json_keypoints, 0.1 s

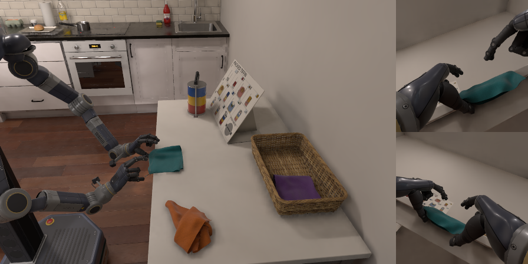R 557 -62 840, 88 42 -21, 19 9 98, 91, tips 15 -6 124, 24 100 125, 7 100 125, -10 40 66, -21 39 60. L 606 45 856, 91 -40 -14, -13 5 -99, 90, tips 15 6 125, 24 -99 125, 7 -100 125, -10 -40 66, -21 -39 59. Base. Camera 713 -945 1604, 7 83 -55, 100 -8 0
{"right": {"points": [450.6, -112.5, 865.2, 546.2, -67.0, 785.8, 567.0, -57.1, 894.8], "thumb": [14.7, -6.4, 124.1], "index": [24.0, 100.1, 125.4], "middle": [6.5, 99.8, 125.3], "ring": [-9.6, 40.0, 66.3], "little": [-21.0, 38.7, 59.7]}, "left": {"points": [496.6, 92.1, 872.4, 598.3, 47.5, 801.0, 612.7, 41.6, 910.0], "thumb": [15.1, 5.9, 124.6], "index": [23.8, -98.7, 125.2], "middle": [6.7, -99.8, 125.4], "ring": [-9.7, -39.9, 65.8], "little": [-21.5, -39.0, 59.3]}, "base": [0.0, 0.0, 0.000]}

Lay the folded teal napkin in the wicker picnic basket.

{"right": {"points": [450.3, -112.3, 865.1, 545.9, -66.9, 785.8, 566.7, -56.9, 894.7], "thumb": [14.7, -6.4, 124.2], "index": [23.9, 100.0, 125.4], "middle": [6.4, 99.5, 125.3], "ring": [-9.7, 40.0, 66.2], "little": [-20.7, 38.6, 59.7]}, "left": {"points": [495.9, 92.7, 879.2, 593.5, 47.7, 805.5, 611.9, 39.2, 905.0], "thumb": [15.1, 1.9, 124.7], "index": [23.8, -94.3, 125.6], "middle": [6.7, -95.5, 125.4], "ring": [-9.7, -40.2, 65.7], "little": [-21.2, -39.0, 58.6]}, "base": [-0.1, 0.0, 0.000]}
